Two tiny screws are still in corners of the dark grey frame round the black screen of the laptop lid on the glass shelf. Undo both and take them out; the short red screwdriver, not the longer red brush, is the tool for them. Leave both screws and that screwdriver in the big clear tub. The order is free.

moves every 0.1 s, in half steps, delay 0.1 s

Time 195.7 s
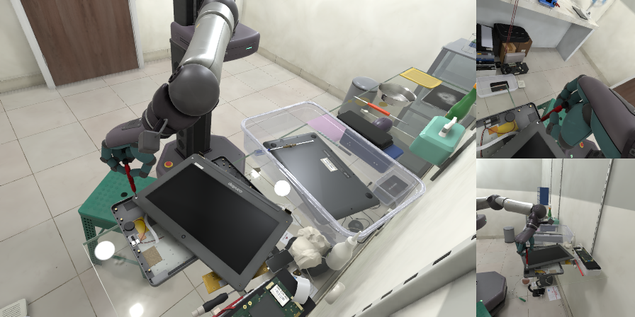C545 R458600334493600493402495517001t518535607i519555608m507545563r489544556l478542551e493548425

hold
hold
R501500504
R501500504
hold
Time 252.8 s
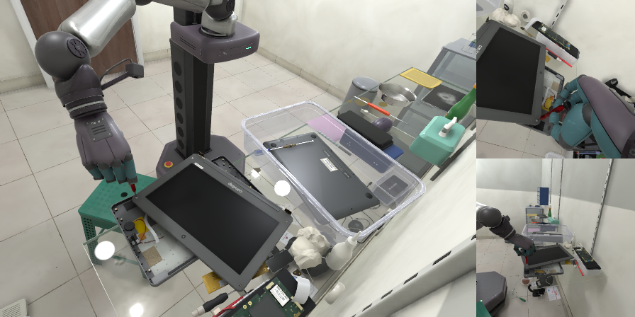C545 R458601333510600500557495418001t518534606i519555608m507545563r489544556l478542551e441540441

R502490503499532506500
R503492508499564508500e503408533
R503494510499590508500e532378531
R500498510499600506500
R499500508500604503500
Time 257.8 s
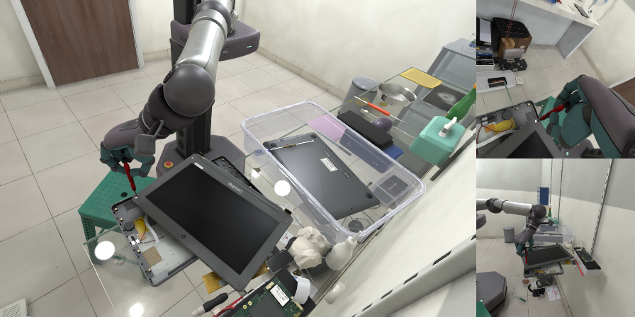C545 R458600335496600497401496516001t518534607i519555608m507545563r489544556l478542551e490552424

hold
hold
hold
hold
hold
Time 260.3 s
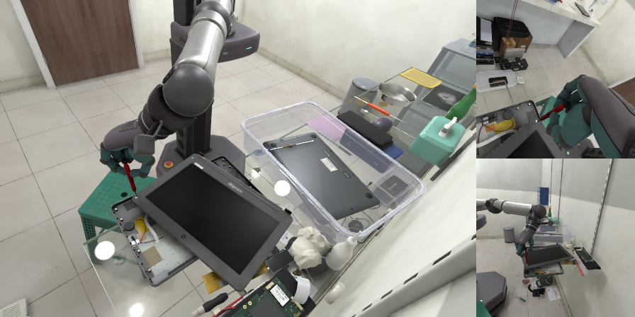C545 R458601335496600496401497516001t518534607i519555608m507545563r489544556l478542551e489553424

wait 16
R501500504
hold
hold
hold
hold
hold
hold
R498494504
R498490504
R495490506
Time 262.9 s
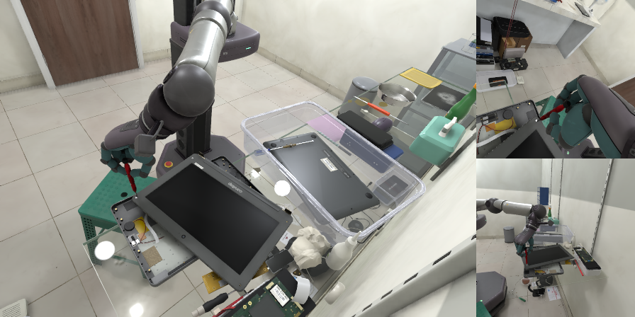C545 R458601335497600496401497516001t518534607i519555608m507545563r489544556l478542551e489552424

R493492508
R493496508
R496500508
hold
hold
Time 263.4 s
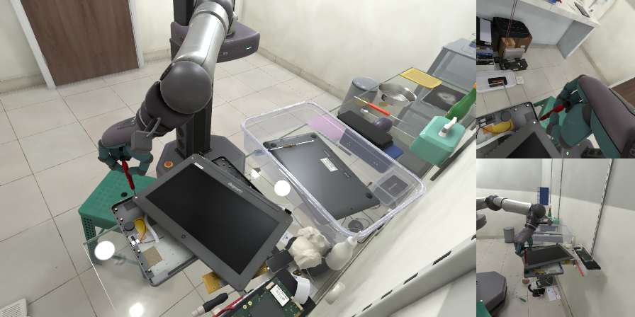C545 R457600335497600496401497516001t518534607i519555608m507545563r489544556l478542551e490548424

R500500503
hold
hold
hold
hold
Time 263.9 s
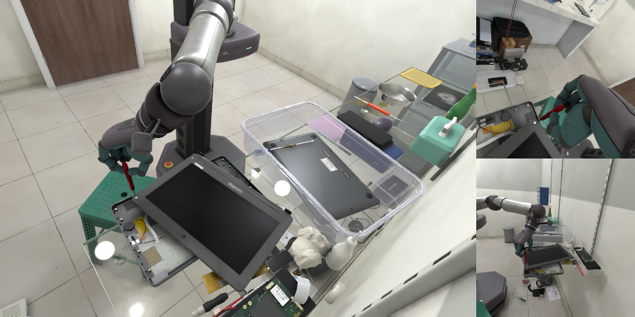C545 R457601335496600496401497516001t518534607i519555608m507545563r489544556l478542551e490548424

hold
hold
hold
hold
hold
hold
hold
hold
hold
hold
R501500504
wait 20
R500500503
hold
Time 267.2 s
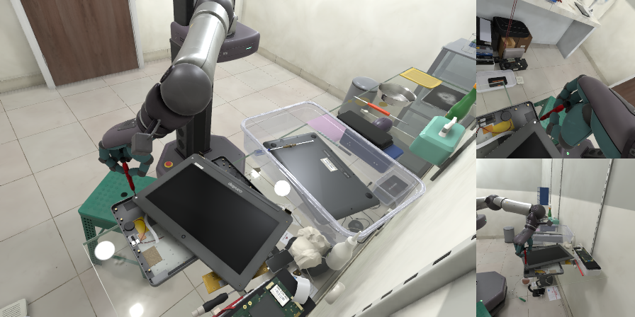C545 R457601335496600496401497516001t518534607i519555608m507545563r489544556l478542551e490548425

hold
hold
R499498506
hold
hold
hold
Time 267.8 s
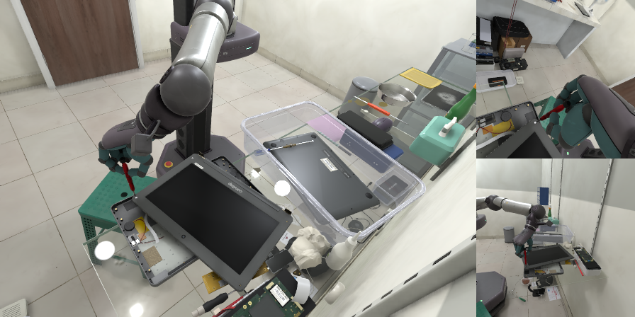C545 R457601336497600496401497516001t518534607i519555608m507545563r489544556l478542551e490548424

hold
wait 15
R500500503
hold
hold
hold
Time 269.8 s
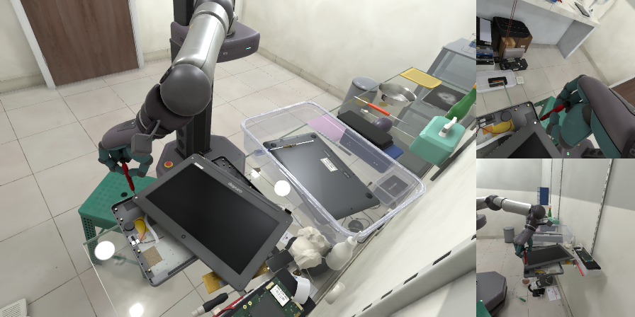C545 R457601335496600496401497516001t518534607i519555608m507545563r489544556l478542551e490548424

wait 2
R501496504
R502492503
R504490502500492503500
R506490498501484504500
R508492497502478506500
R508496497502476506500
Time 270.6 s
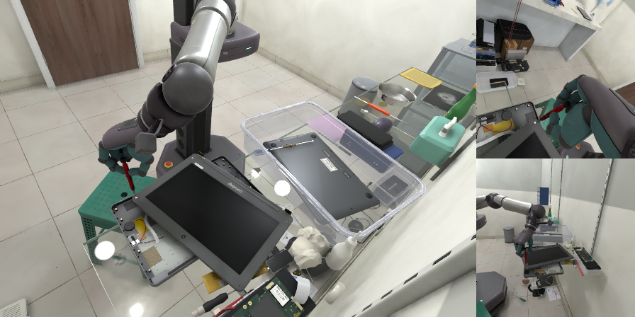C545 R457600335495600496401496512001t518534607i519555608m507545563r489544556l478542551e492545425

R506496498
R503498500500490503500
hold
hold
hold
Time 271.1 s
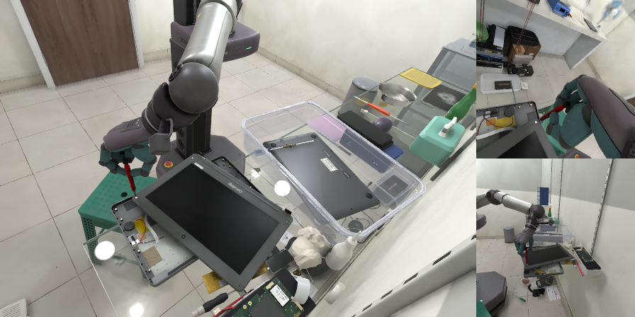C545 R458600334493600497400493502001t518534607i519555608m507545563r489544556l478542551e494539426

hold
R502498503
R504498502
R504500502
hold
R502502503
hold
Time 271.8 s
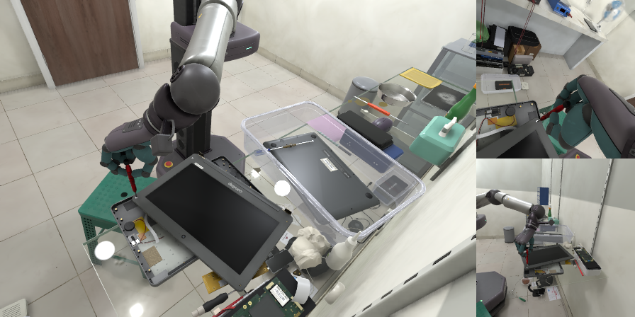C545 R459601334493600496400493502001t518534607i519555608m507545563r489544556l478542551e495540426

R500500503
hold
hold
hold
hold
R501496504
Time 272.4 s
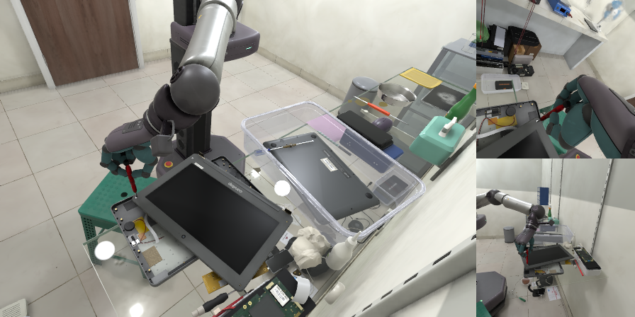C545 R458601334493600496400493502001t518534607i519555608m507545563r489544556l478542551e495540426

R501494504
hold
R498494504
hold
R498498504
hold
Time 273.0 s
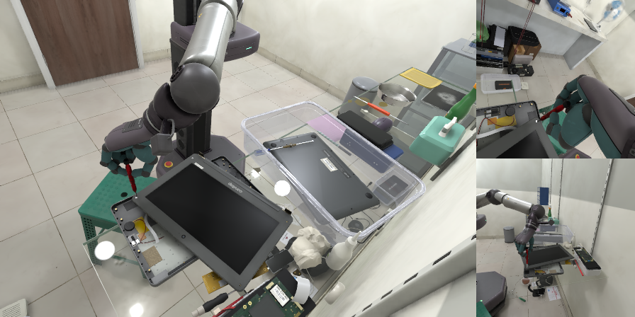C545 R458600334493600497400493502001t518534607i519555608m507545563r489544556l478542551e495539426

R500500503
hold
R500500503
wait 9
R500494503
R502494503
hold
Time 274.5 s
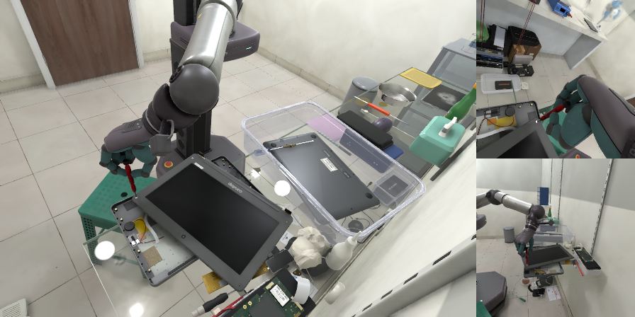C545 R458601334493600496400493502001t518534607i519555608m507545563r489544556l478542551e495540426

hold
R501500504
hold
R500500503
R500500503
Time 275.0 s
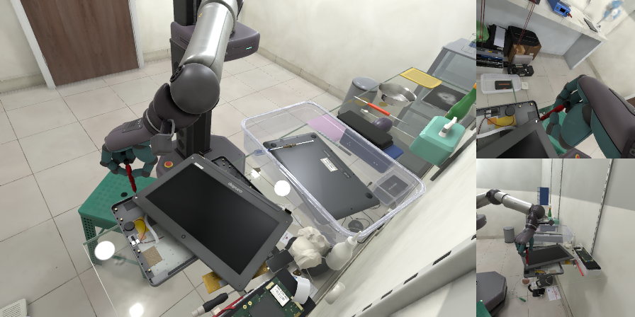C545 R458601334493600497400493502001t518534607i519555608m507545563r489544556l478542551e495539426

hold
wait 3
R500500503500486500500
R500500503500472500500
R500498503500460500500
R501500504500456500500
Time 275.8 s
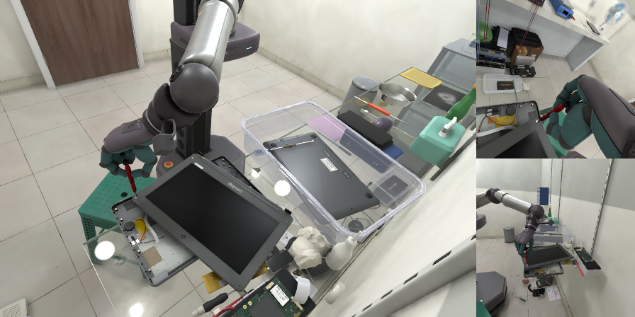C545 R458601334493600496400493497001t518534606i519555608m507545563r489544556l478542551e496536427

R500500503500456500500
R500500503500456500500
R501500502498454501500
R501498504498454501500e486448524
R501498504498454501500
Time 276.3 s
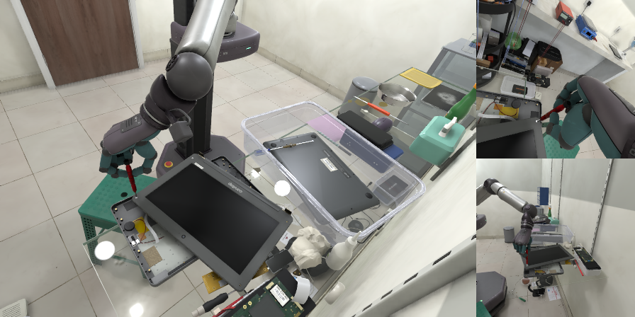C545 R458601334495600495406493467001t518534606i519555608m507545563r489544556l478542551e497523432

R500498503500456500500
R498500501500456500500
R498500501500456500500
R501498502499454498500
R500500503499454498500
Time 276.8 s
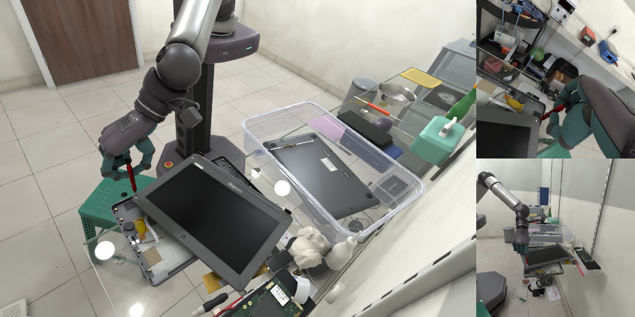C545 R458601334497600493421493439001t518534606i519555608m507545563r489544556l478542551e492515437

R498500501500454500500
R498500501500456500500
R498500501500456500500
R500500503500456500500
R500500503498456501500
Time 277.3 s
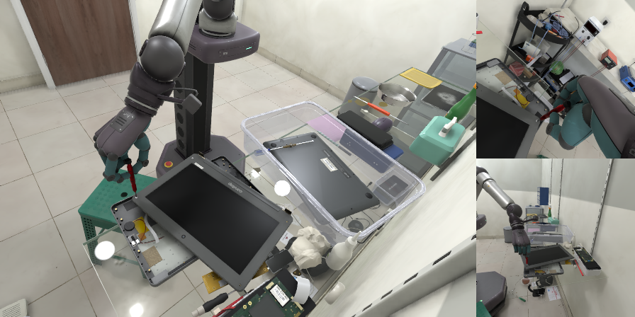C545 R458601334499600493444493417001t518534606i519555608m507545563r489544556l478542551e483510440

R500500503497456500500
R498500501499454498500
R498500501500454500500
R498500501500454500500
R498500501500456500500
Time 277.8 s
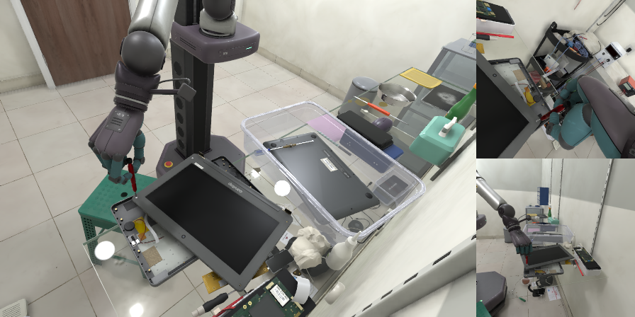C545 R459601334501600492472493404001t518534606i519555608m507545563r489544556l478542551e467510443

R498500501499456498500
R498500501499456498500
R498500501499456498500
R497500502500454500500
R497500502500454500500
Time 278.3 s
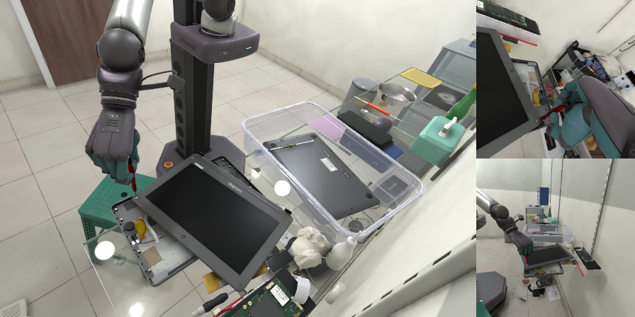C545 R459601333503600493503492400001t518534606i519555608m507545563r489544556l478542551e450517446

R498500504500454500500
R500500503502456499500
R500500503502456499500
R498500501499456498500
R500500503499454498500
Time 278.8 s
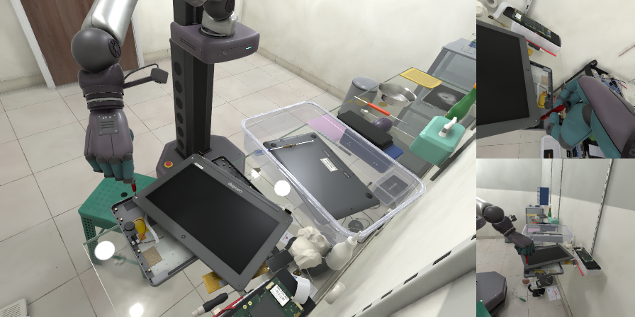C545 R459601333505600495534493406001t518534606i519555608m507545563r489544556l478542551e439529446

R500500503499454498500
R500500503500458500500
R501500502500470500500
hold
hold
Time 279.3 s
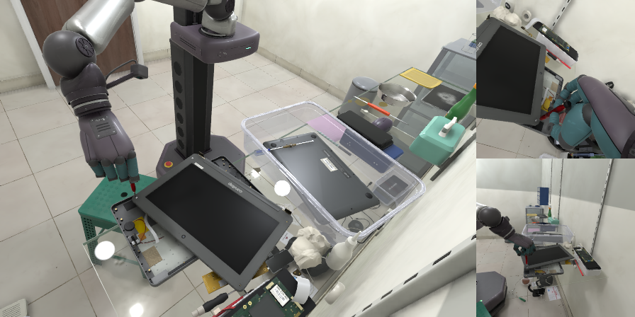C545 R459601333507600496560492420001t518534606i519555608m507545563r489544556l478542551e438540443

R501500504500498500500
hold
hold
R500498503
R501496502
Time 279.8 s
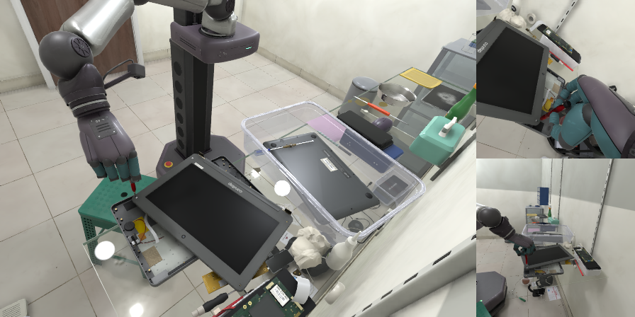C545 R459601333507600496562492422001t518534606i519555608m507545563r489544556l478542551e438540442

R501492502
R501490502500506500500e495498504
R500490503502532499500
R498492504503562498500
R496494505503586498500
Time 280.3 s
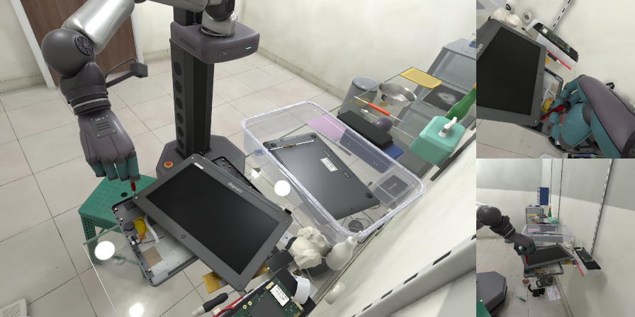C545 R459600333507600496555493417001t518534607i519555608m507545563r489544556l478542551e438539443

R499496506502596499500
R499500506500600500500
R499500506500600500500
R496496505499602498500
R495492504497602500500
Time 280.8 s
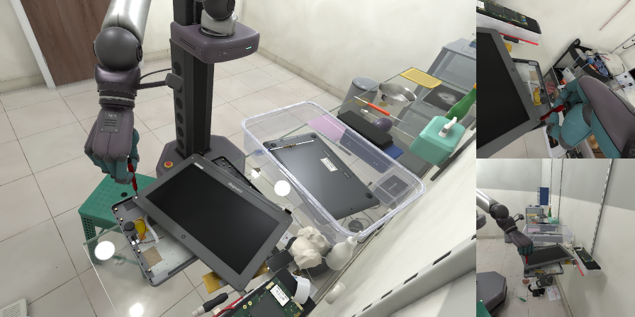C545 R459601334505600495493495400001t518534607i519555608m507545563r489544556l478542551e450517446

R495490504498604501500e678468466
R497488502498604501500
R500488503498604501500
R501490502500602503500
R505494504500602503500
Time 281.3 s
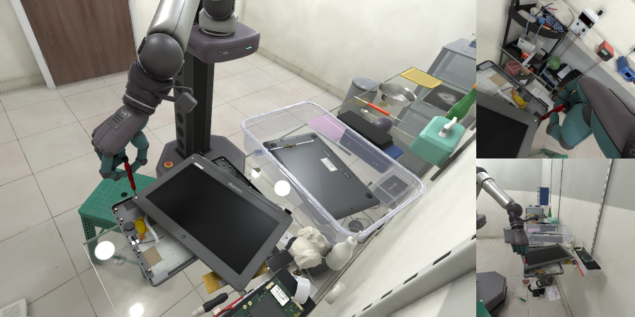C545 R457600334501600492429495429001t518534607i519555608m507545563r489544556l478542551e482510440

R505496504500602503500
R506498505501598502500
R506500505501592502500
R506502505503572500500
R506504505
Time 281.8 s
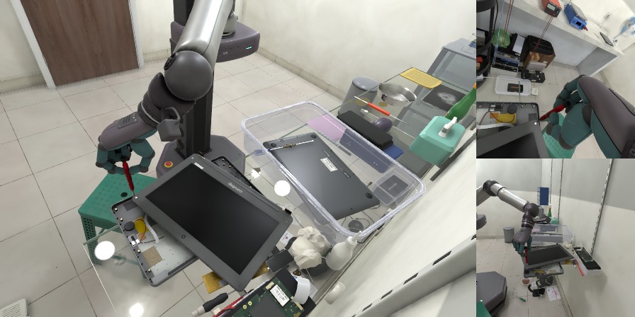C545 R457599334495600494401494489001t518534607i519555608m507545563r489544556l478542551e495526431

R505504506
R502500506500506500500
hold
hold
hold
R502500503
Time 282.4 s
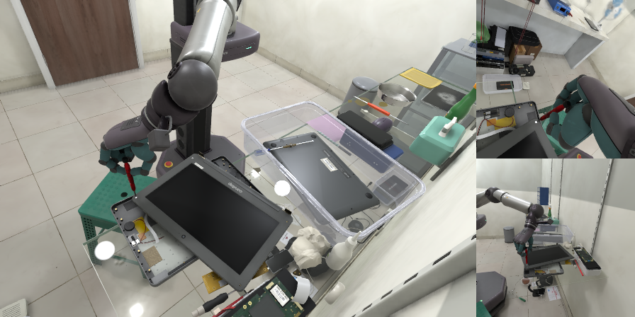C545 R458600335494600495400494503001t518534607i519555608m507545563r489544556l478542551e494536427

R504502502
hold
R502502503
hold
R500502503
R500500503
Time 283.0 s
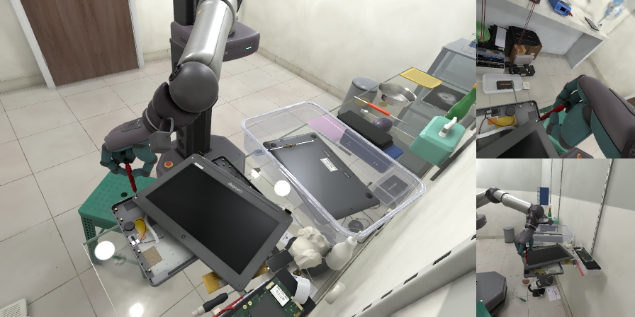C545 R458601335494600495400494503001t518534607i519555608m507545563r489544556l478542551e494537427

hold
hold
R500496503
R500494503
hold
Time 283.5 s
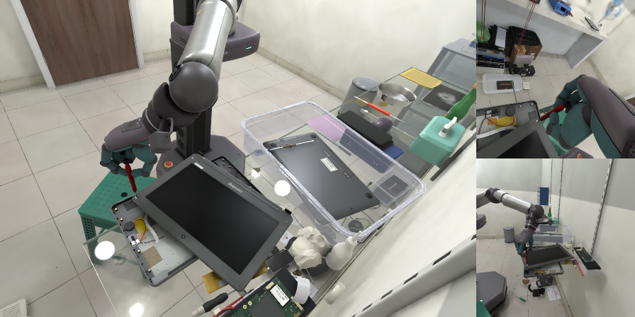C545 R458601334494600495400494503001t518534607i519555608m507545563r489544556l478542551e494537427

R498494504
R498496504
hold
R500500503
hold
hold
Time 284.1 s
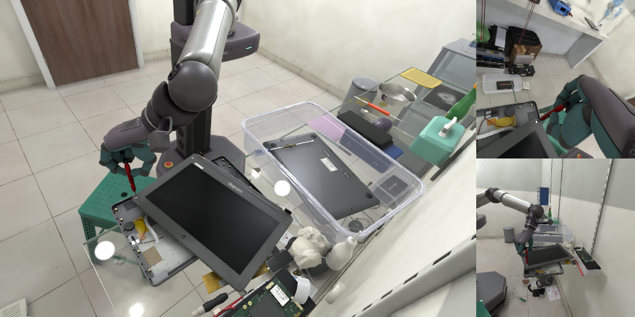C545 R458601335494600495400494503001t518534607i519555608m507545563r489544556l478542551e494537427

R501500504
hold
hold
hold
R498500501500486500500
R498500501500472500500
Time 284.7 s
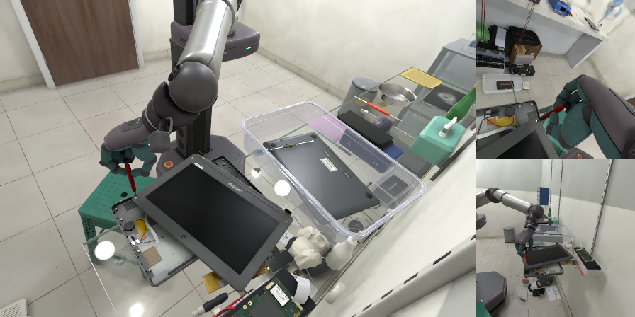C545 R458601335494600495400494503001t518534607i519555608m507545563r489544556l478542551e494537427

R498498501500460500500
R500498503500456500500
R500498503500454500500
R500498503500454500500e490444526
R501498502500456500500
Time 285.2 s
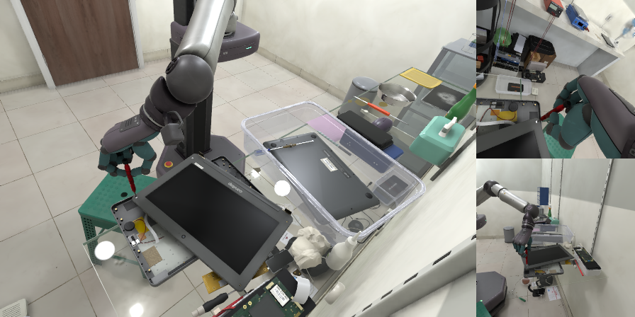C545 R458601334496600494402494479001t518534606i519555608m507545563r489544556l478542551e495526431

R500500503498456501500
R501500502498456501500
R500500503500454500500
R498498501500454500500
R498498501500454500500
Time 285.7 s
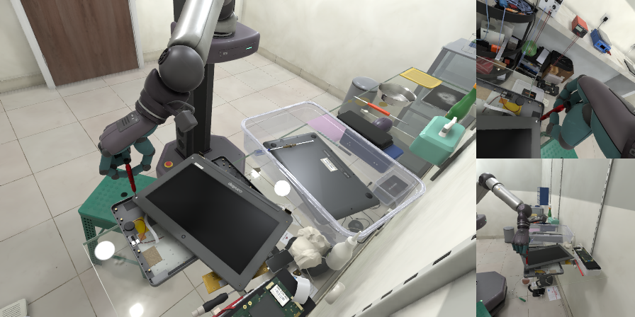C545 R458601334497600493414494449001t518534606i519555608m507545563r489544556l478542551e492517436

R500498500499456498500
R500498500499456498500
R500500500499456498500
R498500501500456500500
R500500503498454501500
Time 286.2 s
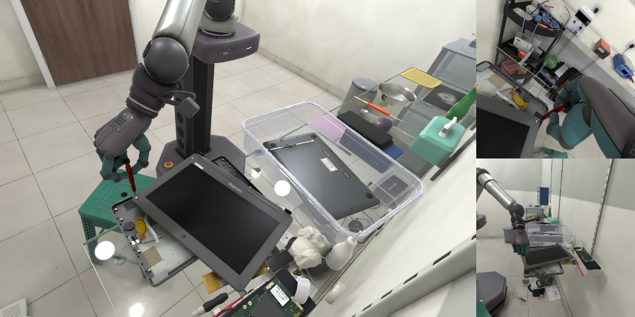C545 R458601334500600493434495425001t518534606i519555608m507545563r489544556l478542551e484511439

R500500503498454501500
R500500503500454500500
R498500501500456500500
R500500500499456498500
R500500500499456498500
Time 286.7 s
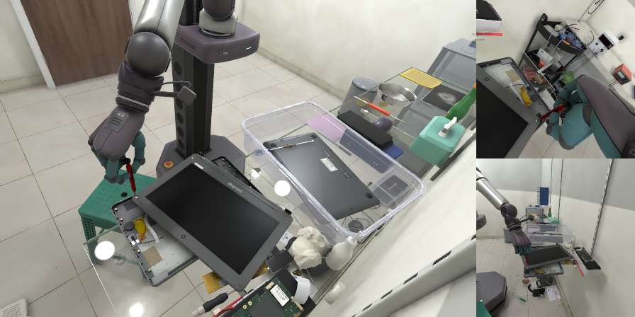C545 R458601334502600493461494408001t518534606i519555608m507545563r489544556l478542551e472510442

R500500500499456498500
R498500501500456500500
R498500501500454500500
R500500503500454500500
R500500503500454500500e417558511
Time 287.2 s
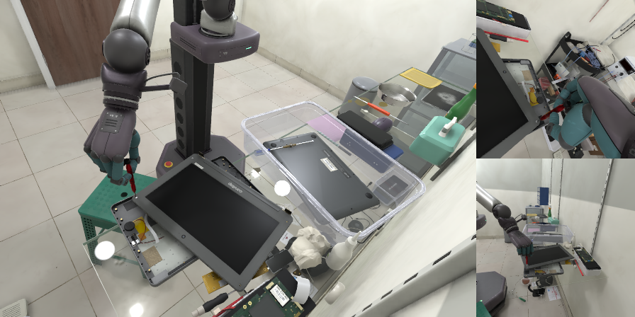C545 R458601333504600494491494401001t518534606i519555608m507545563r489544556l478542551e455515445

R500500503499456498500
R498500501499456498500
R498500501499456498500
R498500501500456500500
R500500503500454500500
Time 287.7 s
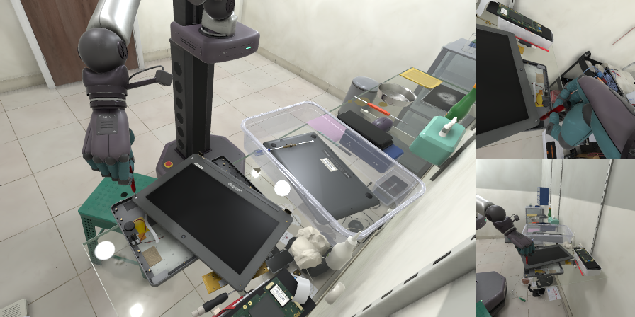C545 R458601333506600495522494403001t518534606i519555608m507545563r489544556l478542551e441526446

R500500503500454500500
R502500503500454500500
R501500502500456500500
R504500502500458500500
R501500502502468499500
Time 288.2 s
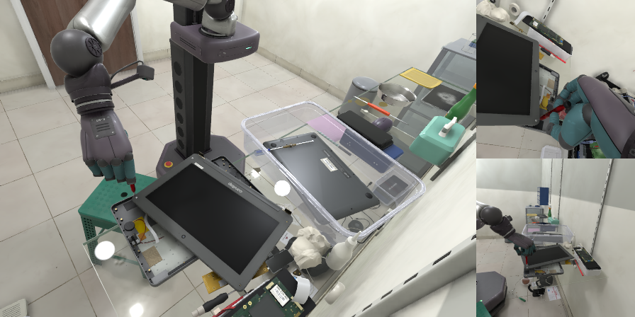C545 R458601333507600497551494414001t518534606i519555608m507545563r489544556l478542551e438537444

hold
hold
hold
hold
hold
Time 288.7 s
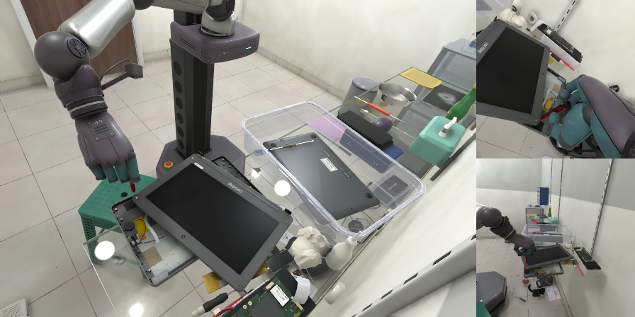C545 R459601333508600498563494422001t518534606i519555608m507545563r489544556l478542551e440542441

R500498503
R500494503
R500492503
R500490503498506501500
R501490504500532500500
R501492507500562500500
R499494508502586499500
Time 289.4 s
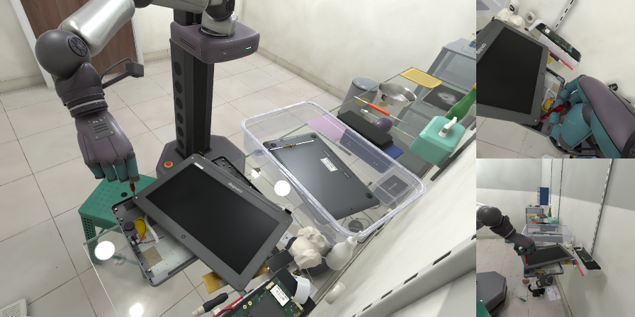C545 R459600333507600498559494420001t518534607i519555608m507545563r489544556l478542551e439540442

R499498508500596500500
R498500507499600498500
R499500506499602498500e627386490
R498498507499602498500
R496494505500602500500
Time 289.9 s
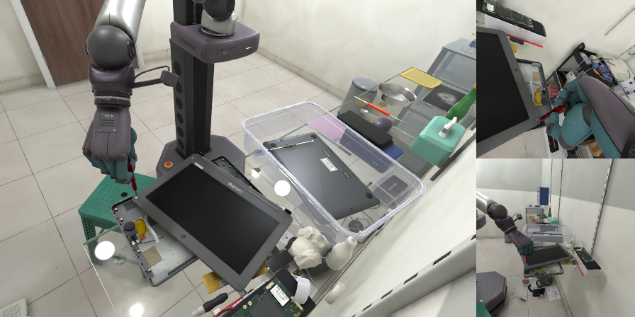C545 R458601334506600496500496400001t518534607i519555608m507545563r489544556l478542551e449518446

R498490504498602501500
R500488503498604501500
R501488502497604502500e639522463
R501492502500604503500
R502496503500604503500
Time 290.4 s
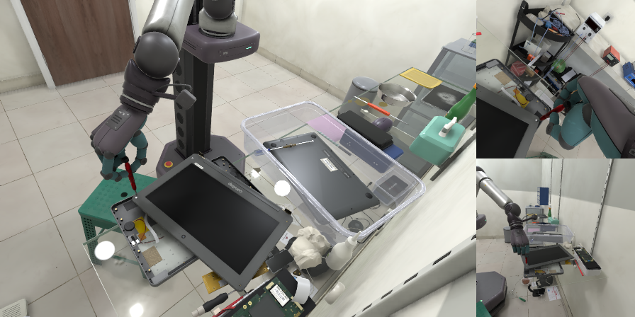C545 R458600334502600493435496424001t518534607i519555608m507545563r489544556l478542551e481510440

R504498505501602502500
R506498505501598502500
R506498505501594502500
R506502505501572502500
R506504505
